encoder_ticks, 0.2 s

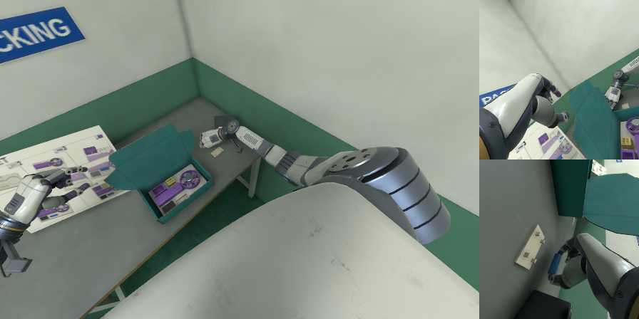R joints 27 23 -20 58 84 -44 -133, 677 -242 830, 75 0 -66, 0 100 0, 29, tips 15 16 124, 15 76 125, 6 43 71, -10 40 63, -21 39 56. L joints 11 45 -13 102 128 -43 -76, 540 183 1101, 41 -71 -58, -29 50 -81, 22, tips 15 -21 124, 15 -73 125, 7 -44 74, -10 -40 66, -21 -39 59. Torso joints 819. Base. Camera 108 -42 1518, 45 -33 -83, -60 -80 0
2351,2311,1825,2704,3004,1545,531,29,15,16,124,15,76,125,6,43,71,-10,40,63,-21,39,56,2175,2563,1902,3212,3506,1564,1182,22,15,-21,124,15,-73,125,7,-44,74,-10,-40,66,-21,-39,59,819,0,0,2048

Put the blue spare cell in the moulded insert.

2307,2364,1818,2853,2969,1527,658,14,15,27,122,16,64,123,6,43,69,-10,40,60,-20,39,54,2175,2564,1903,3213,3506,1565,1182,23,15,-22,124,15,-72,125,7,-44,74,-10,-41,66,-21,-39,59,819,0,0,2048
